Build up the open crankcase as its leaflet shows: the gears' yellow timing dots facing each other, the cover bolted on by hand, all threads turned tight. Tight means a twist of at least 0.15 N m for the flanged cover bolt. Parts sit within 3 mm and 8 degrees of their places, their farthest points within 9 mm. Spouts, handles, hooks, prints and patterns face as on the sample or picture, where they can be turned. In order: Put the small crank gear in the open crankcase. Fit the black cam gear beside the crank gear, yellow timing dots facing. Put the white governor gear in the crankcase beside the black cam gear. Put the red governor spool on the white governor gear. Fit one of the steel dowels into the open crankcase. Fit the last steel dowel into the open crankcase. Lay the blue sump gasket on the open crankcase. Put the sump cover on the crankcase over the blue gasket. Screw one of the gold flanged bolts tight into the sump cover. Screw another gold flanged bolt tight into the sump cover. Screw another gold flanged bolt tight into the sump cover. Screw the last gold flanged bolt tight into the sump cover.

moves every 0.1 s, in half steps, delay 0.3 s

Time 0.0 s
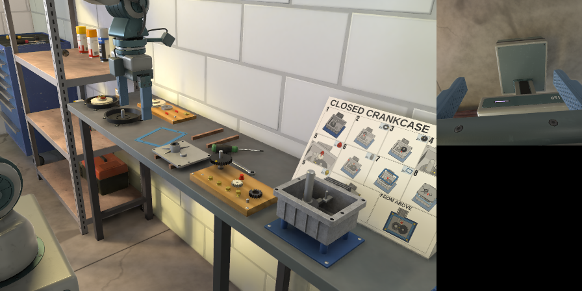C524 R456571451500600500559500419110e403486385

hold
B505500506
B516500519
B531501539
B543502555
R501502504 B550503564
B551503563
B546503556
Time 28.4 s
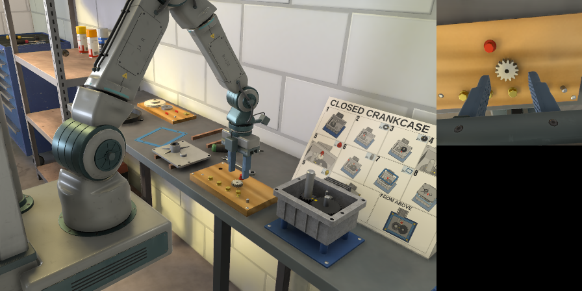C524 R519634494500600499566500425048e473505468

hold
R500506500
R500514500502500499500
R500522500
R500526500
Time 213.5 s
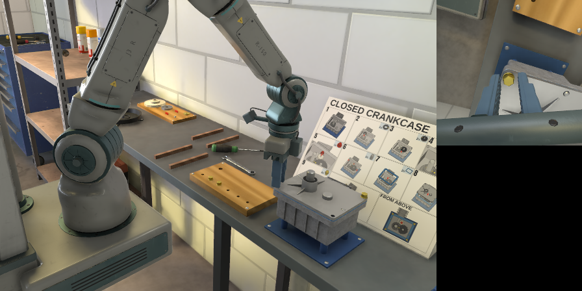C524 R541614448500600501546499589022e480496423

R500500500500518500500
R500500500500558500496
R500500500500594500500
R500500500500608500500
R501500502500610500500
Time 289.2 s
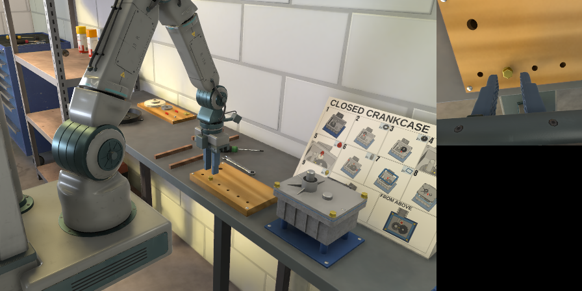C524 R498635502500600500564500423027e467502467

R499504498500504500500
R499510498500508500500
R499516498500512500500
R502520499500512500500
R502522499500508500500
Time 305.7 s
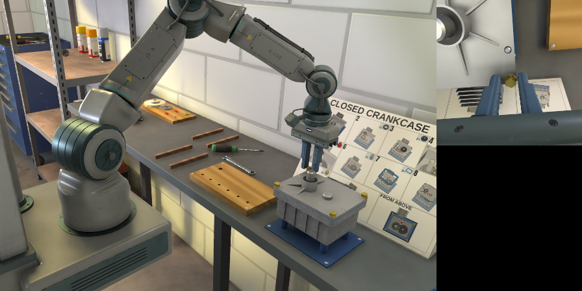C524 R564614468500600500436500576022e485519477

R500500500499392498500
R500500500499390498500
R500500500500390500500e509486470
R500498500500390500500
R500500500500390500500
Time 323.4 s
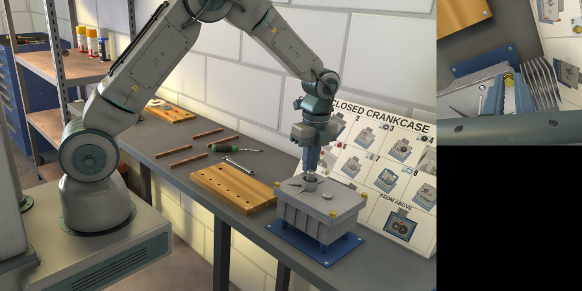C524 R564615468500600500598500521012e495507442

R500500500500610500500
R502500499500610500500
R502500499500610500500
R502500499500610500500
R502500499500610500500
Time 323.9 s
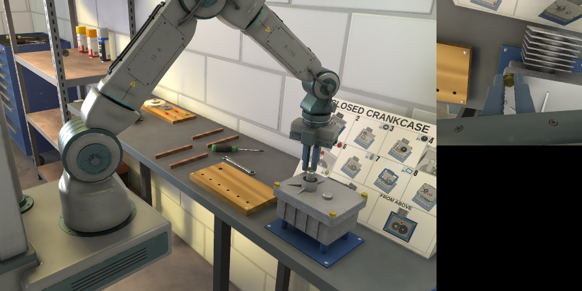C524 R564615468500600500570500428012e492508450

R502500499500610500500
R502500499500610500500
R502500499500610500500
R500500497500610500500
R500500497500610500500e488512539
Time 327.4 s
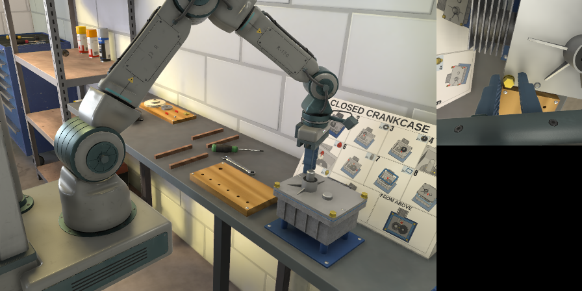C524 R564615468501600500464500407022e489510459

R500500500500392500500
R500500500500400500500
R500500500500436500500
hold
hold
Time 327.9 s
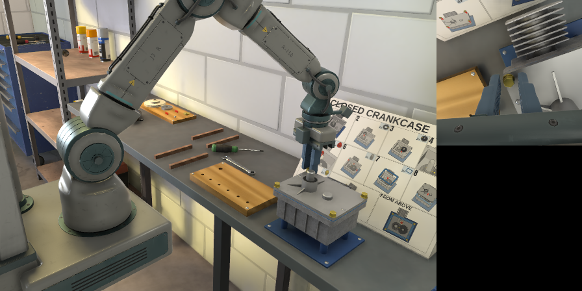C524 R564615468501600500556500417022e492508450

R500498500500500500479
hold
hold
hold
R502500499500508500500
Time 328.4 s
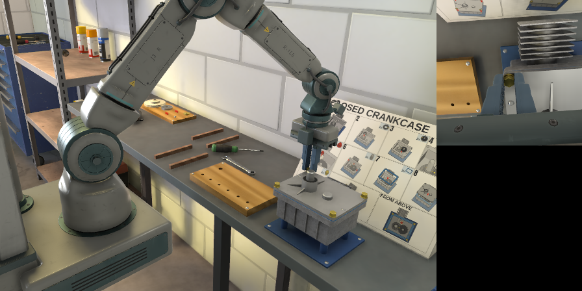C524 R564615468501600500565500424011e492508449

R502500499500542500500e494504521
R502500499500580500500
R502500499500598500500
R502500499500602500500
R502500499500602500500
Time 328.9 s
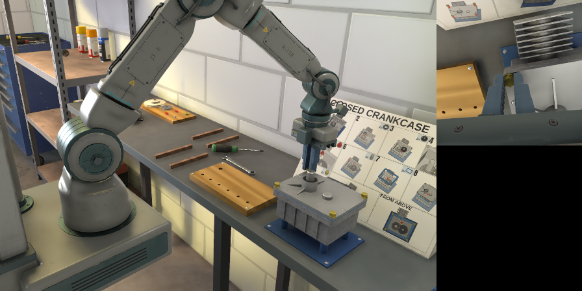C524 R564615468501600500541500409011e491508453

R502500499500602500500
R502500499500602500500
R500500497500602500500
R500500497500602500500
R500500497500602500500
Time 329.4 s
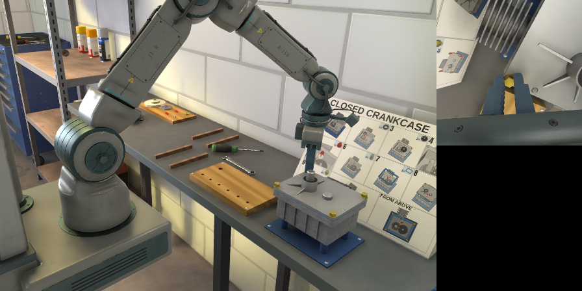C524 R564615468501600500451500413011e489510461

R500500497500602500500
R500500497500602500500
R500500497502602499500
R500500497502600499500
R500500497502582499500
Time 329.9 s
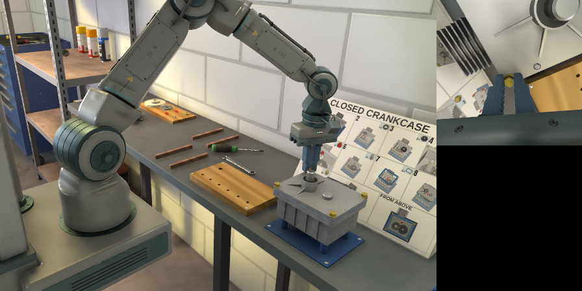C524 R564615468500600500401500486011e487514469

R500500497500564500500
R500500497500556500500
R500500497500554500500e494514524
R500500497502554499500
R500500497500552500500
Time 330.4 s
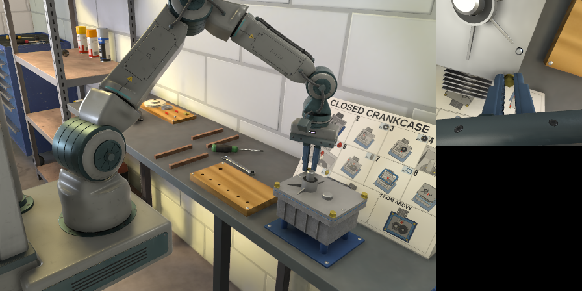C524 R564615468500600500416500554011e485517475

R500500497500534500500
hold
hold
R500500497499502498516
hold
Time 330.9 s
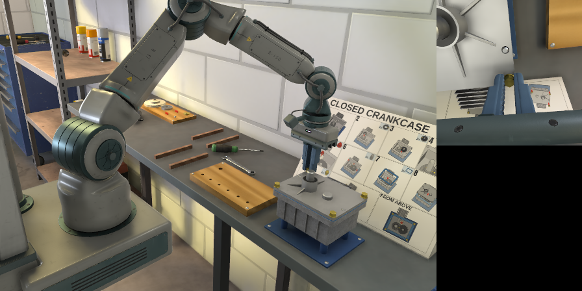C524 R564615468500600500438500579011e485520478

hold
R498500501
R498498501
R500490500
R500476500
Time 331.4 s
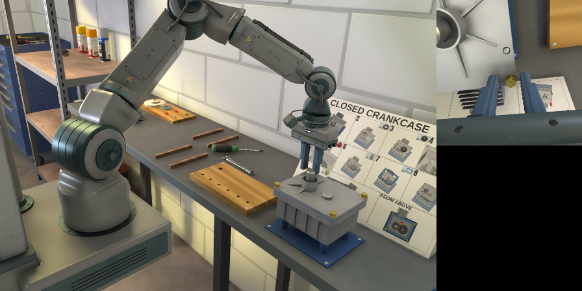C524 R564615468501600500439501579027e484520479

R500454500
R499432498
R500414500
R500406500
R500410500501500502500
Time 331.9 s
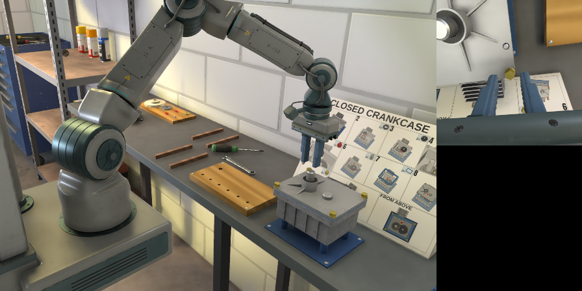C524 R564606468501600500439501579027e482516477

R500422500
R500446500
R500466500
hold
R500496500
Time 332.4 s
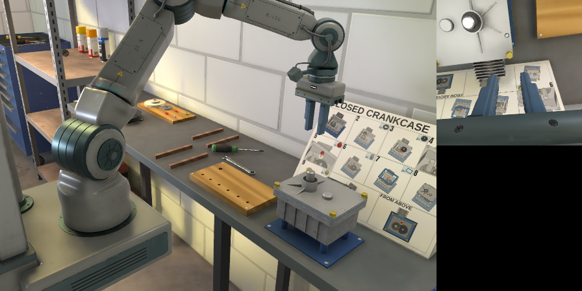C524 R564585468501600500439500579027e477510472

R500500500
hold
hold
hold
hold
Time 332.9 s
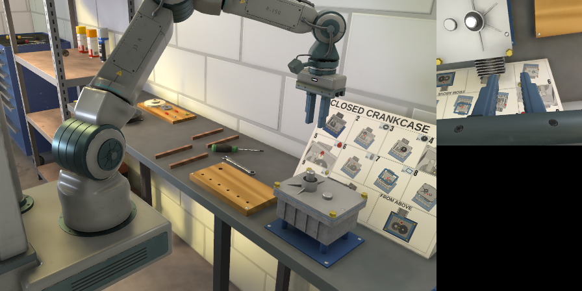C524 R564583468501600500439500579027e477509471

hold
hold
hold
hold
hold
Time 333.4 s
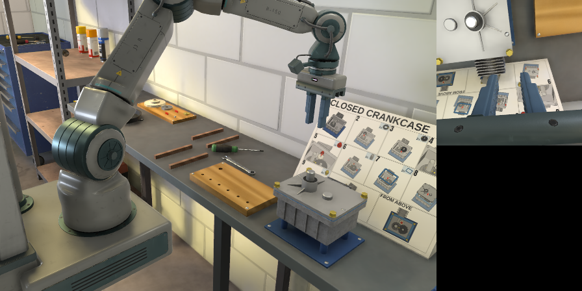C524 R564583468501600500439500579027e477509471

done
